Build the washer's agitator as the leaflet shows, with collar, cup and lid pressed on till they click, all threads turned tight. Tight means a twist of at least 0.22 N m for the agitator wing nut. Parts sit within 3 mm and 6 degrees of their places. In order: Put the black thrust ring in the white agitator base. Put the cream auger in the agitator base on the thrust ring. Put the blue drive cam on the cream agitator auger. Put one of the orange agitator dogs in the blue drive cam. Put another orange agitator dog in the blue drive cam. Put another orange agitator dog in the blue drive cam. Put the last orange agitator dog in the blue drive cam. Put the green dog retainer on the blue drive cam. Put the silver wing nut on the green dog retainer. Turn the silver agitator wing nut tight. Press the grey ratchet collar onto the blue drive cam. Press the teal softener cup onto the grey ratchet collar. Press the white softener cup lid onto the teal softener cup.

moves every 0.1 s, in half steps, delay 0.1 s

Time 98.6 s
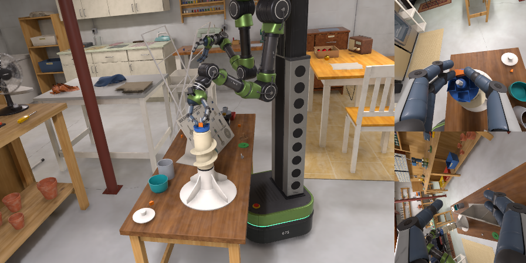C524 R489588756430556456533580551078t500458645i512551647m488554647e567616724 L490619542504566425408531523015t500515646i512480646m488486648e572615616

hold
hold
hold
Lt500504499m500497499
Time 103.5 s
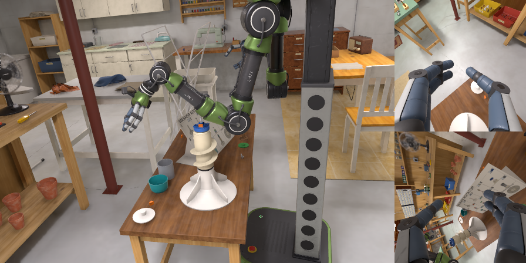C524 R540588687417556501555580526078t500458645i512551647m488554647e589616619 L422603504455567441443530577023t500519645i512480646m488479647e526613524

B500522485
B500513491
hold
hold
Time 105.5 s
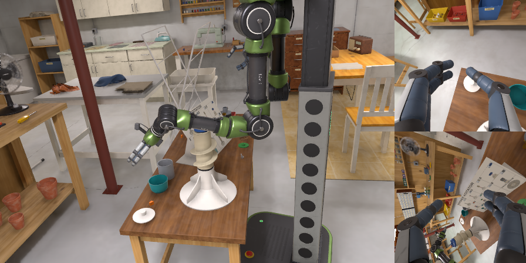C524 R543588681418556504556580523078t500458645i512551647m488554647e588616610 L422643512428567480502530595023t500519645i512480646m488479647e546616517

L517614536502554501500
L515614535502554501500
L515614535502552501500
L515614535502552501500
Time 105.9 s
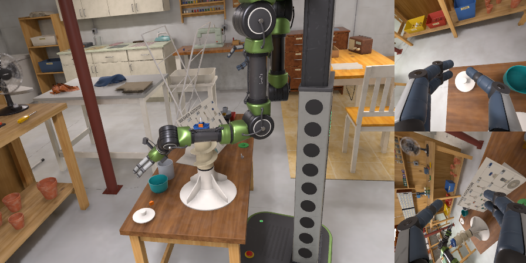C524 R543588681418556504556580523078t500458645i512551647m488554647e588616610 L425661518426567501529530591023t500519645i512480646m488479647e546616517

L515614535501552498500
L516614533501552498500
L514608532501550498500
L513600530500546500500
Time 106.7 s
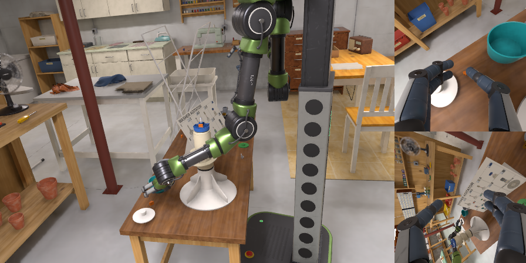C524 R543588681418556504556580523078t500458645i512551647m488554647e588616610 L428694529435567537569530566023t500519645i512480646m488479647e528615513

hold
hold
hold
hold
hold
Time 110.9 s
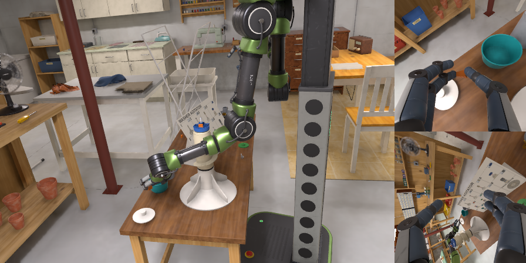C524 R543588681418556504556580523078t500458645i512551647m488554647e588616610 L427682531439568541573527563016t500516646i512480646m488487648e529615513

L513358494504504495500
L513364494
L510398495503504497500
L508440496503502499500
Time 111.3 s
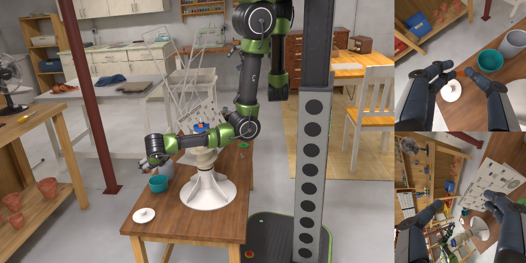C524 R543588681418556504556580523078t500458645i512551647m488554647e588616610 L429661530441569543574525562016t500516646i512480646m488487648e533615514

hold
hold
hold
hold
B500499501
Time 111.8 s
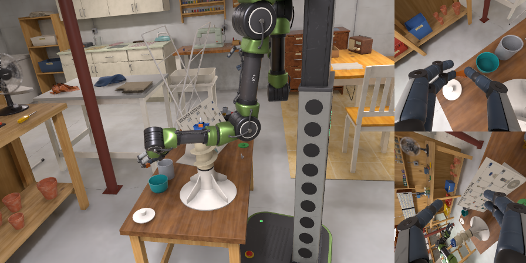C524 R543588681418556504556580523078t500458645i512551647m488554647e588616610 L430656530442569544575524562016t500516646i512480646m488487648e533616514

B495495508
B486487523
B477477540
B469468554
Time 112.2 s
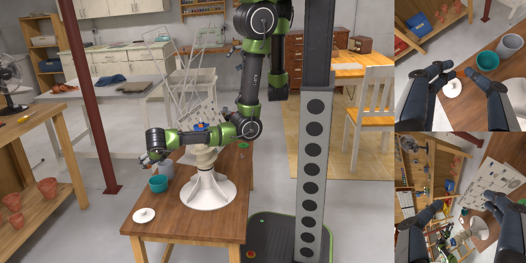C524 R541588680418557502556580524078t500458645i512551647m488554647e589616611 L432656526441569542573523564016t500516646i512480646m488487648e537616514

B463461564
B460457570
B460456572
B462458569
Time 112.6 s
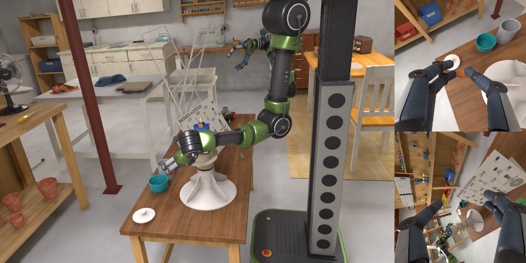C524 R541588680418556488550580534078t500458645i512551647m488554647e599616620 L461655509434569531561524576016t500516646i512480646m488487648e565616515

B466463562
B472470551
B479479537
B489489520
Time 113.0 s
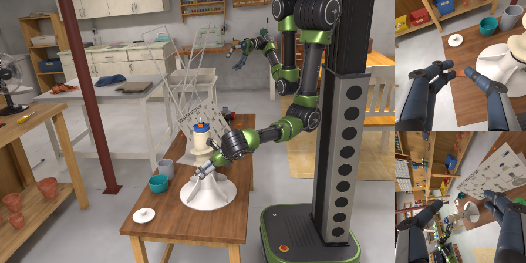C524 R540588680422556473543580542078t500458645i512551647m488554647e607616631 L491655497430569519546524585016t500516646i512480646m488487648e592615521

hold
hold
hold
L500500500
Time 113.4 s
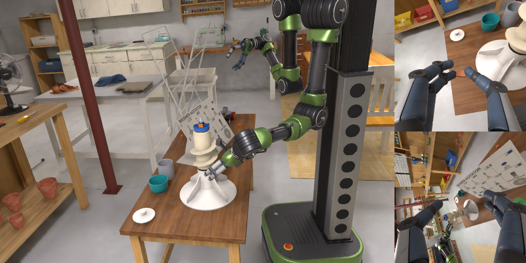C524 R539588679423556470542580544078t500458645i512551647m488554647e608616633 L497655495429569516543524587016t500516646i512480646m488487648e597615522

hold
hold
hold
hold
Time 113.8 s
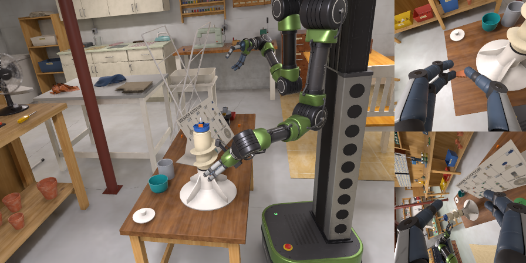C524 R539588679423556470542580544078t500458645i512551647m488554647e608616633 L497656495429569516543524587016t500516646i512480646m488487648e597616522

hold
hold
hold
hold
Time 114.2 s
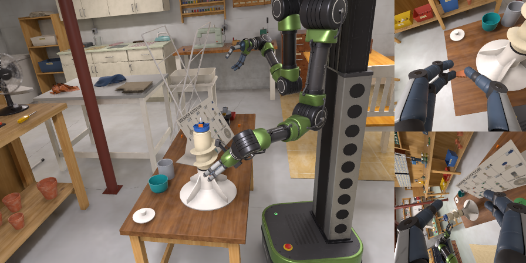C524 R538588679423556470542580544078t500458645i512551647m488554647e608616633 L497656495429569516543524587016t500516646i512480646m488487648e597615522

L508466526499498502500
L515436549
L520406566499496504500
L524392572499494504500
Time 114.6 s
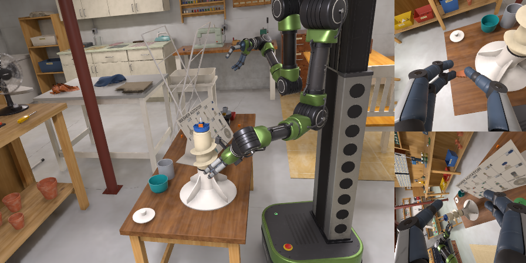C524 R538588679423556470542580544078t500458645i512551647m488554647e608616633 L497652498429569516543524587016t500516646i512480646m488487648e599616524

L524386572500494506500
L524384572500494506500
L521388573498494506500
L520390577
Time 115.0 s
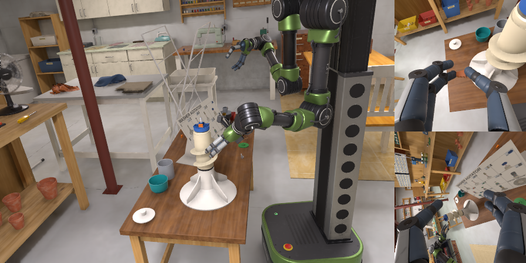C524 R538588679423556470542580543078t500458645i512551647m488554647e608616633 L500635509427567512539526588016t500516646i512480646m488487648e605616529

L519398585
L517404593499498502500
L508416604497498501500
L500432612497498501500
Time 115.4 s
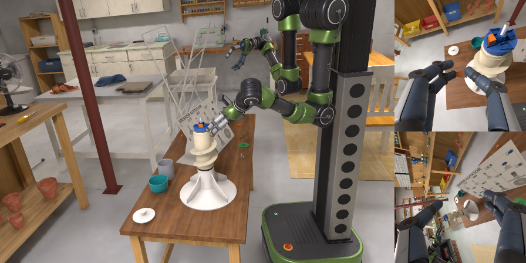C524 R538588679423556470542580544078t500458645i512551647m488554647e608616633 L503619521426566510537528589016t500516646i512480646m488487648e608616530

L485460611496498501500
L474486605496496501500
L469504584
L473512560497498501500
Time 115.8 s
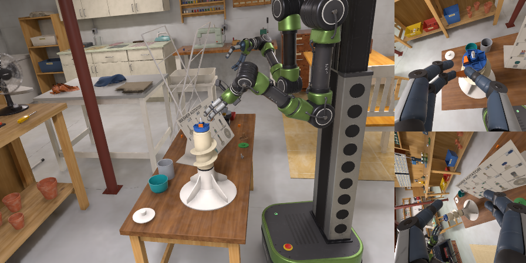C524 R538588679423556470542580544078t500458645i512551647m488554647e608616633 L501611538426567507535530589016t500516646i512480646m488487648e607616530

L484512535
L492508516
hold
hold
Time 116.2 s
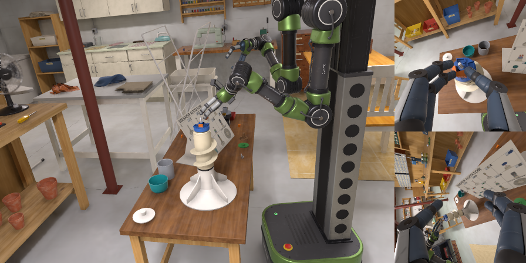C524 R538588679423556470542580544078t500458645i512551647m488554647e608616633 L497613546426567505534531589016t500516646i512480646m488487648e605616530

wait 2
L503498499
hold
L505498498
hold
L503498497
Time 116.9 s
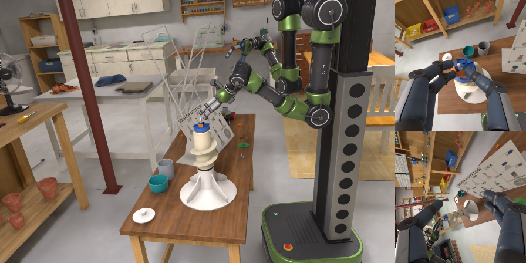C524 R538588679423556470542580543078t500458645i512551647m488554647e608616633 L497613546425566505534531589016t500516646i512480646m488487648e605616530

hold
hold
L500514500496494499500
L499530502494488498500
L499536502
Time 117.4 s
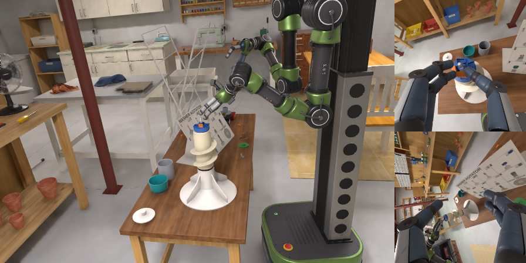C524 R538588679423556470542580544078t500458645i512551647m488554647e608616633 L497614546426567504533532589016t500516646i512480646m488487648e606616530

L502532501497492501500
L503524499
L503520499
hold
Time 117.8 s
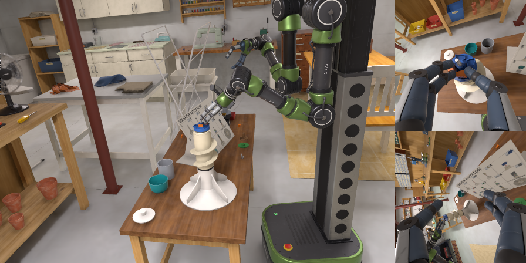C524 R538588679423556470542580543078t500458645i512551647m488554647e608616633 L497619546426567499529533590016t500516646i512480646m488487648e609616530

hold
hold
hold
hold
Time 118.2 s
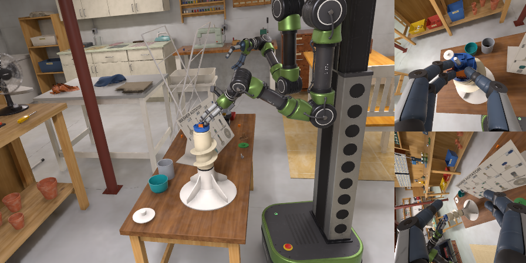C524 R538588679423556470542580544078t500458645i512551647m488554647e608616633 L497620546425567499529533590016t500516646i512480646m488487648e610616530

Lt500504499m500497499
Lt500503499
Lt500503499
Lt500504500m500496500
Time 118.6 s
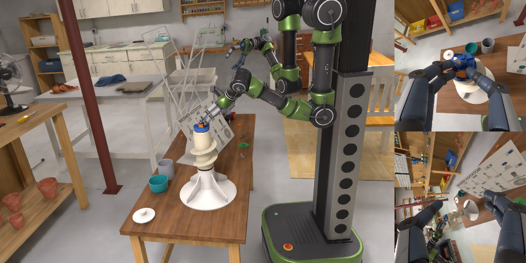C524 R538588679423556470542580544078t500458645i512551647m488554647e608616633 L497620546425567499529533590019t500519645i512480646m488485647e610616530

Lt500502500m500496500
Lt500501501
hold
hold
hold
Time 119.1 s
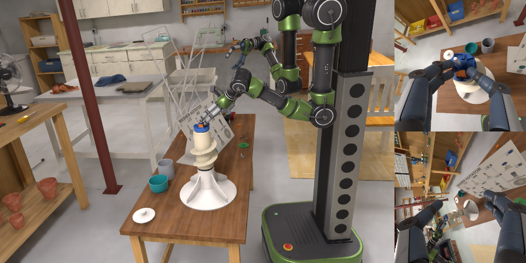C524 R538588679423556470542580544078t500458645i512551647m488554647e608616633 L497620546425567499529533590024t500521646i512480646m488481647e610616530

R484512480504498493500t500504500i500497499m500498499 L503472497m500500499
R467526461510494489500t500512500i500489499m500490499 L506446489500498500500
R452536443515492482500t500512500i500489500m500489500 L517432462504490501500
R447540438515490480500t500512500i500488500m500488500 L532438426508482503500
R446540437515492480500t500512500i500488500m500488500 L543452394509474503500
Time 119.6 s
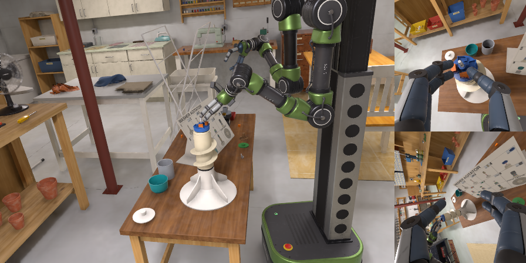C524 R534591675426561471544576548062t500467646i512543646m488547646e610616631 L497614545425567499528533590024t500521646i512480646m488481646e608616530

R446540437515492480500t500505500i500488500m500488500 L549466377511470504500
R446540435515492480500t500505500i500488500m500488500 L548480366511466504500
R446540435517490481500t500503500i500488500m500488500 L545492363513462505500
R444542436517490481500i500494500m500488500 L543500363513460505500
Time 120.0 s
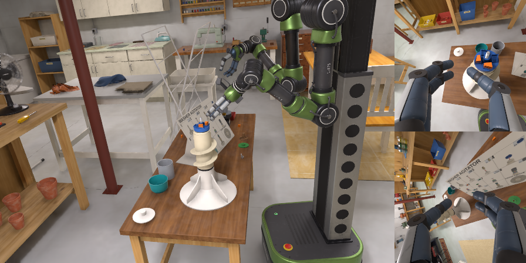C524 R526598665435572473550566556039t500476646i512530647m488534647e613615630 L504608527425565492514528595024t500521646i512480646m488481646e612616531

R444542436517490481500i500495500m500493500 L545504363513460505500
R444542436517492481500i500496500m500495500 L549506364511460504500
R446542435517492481500t500503499i500498499m500499499 L553506366511458506500
R446542435517492481500t500509497i500494498m500494498 L560504368509458505500
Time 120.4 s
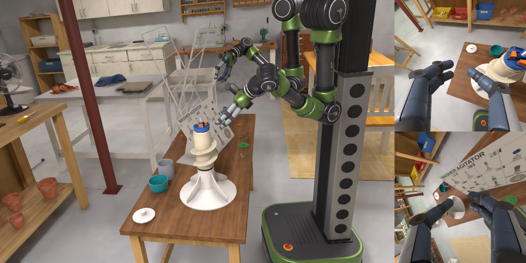C524 R517605655445581477554555564027t500479646i512523647m488524647e614616634 L511608506426565481493521598024t500521646i512480646m488481646e616616535

R447542433517492481500t500499500i500499500m500497500 L566502370509456505500
R447542433515492480500t500497501 L571500372509456505500
R447542433515492480500 L576498376509456505500
R447542433515492480500 L580496379507454504500
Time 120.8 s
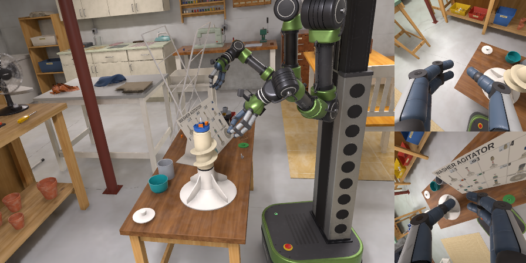C524 R509612644455588483556542571022t500481645i512520646m488520646e611616638 L521608485430564469471515595024t500521646i512480646m488481646e616615539

R447542433517492481500 L581494380506454506500
R447542433517492481500 L583492383506454506500
R447542433517492481500 L585492383506454506500
R447542433517492481500 L587492384507456504500
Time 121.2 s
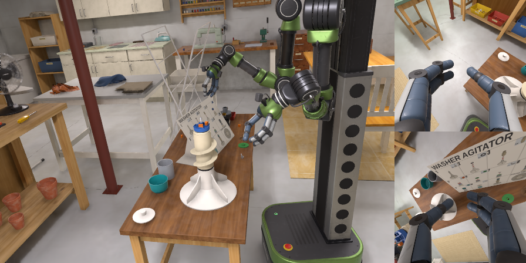C524 R500619634466594490557529577025t500479646i512520646m488520646e602616641 L533608466437563455449509585024t500521646i512480646m488481646e613615541

R450538436515492482500 L585492389507458504500
R463528453511494487500 L564494418503468503500
hold
hold
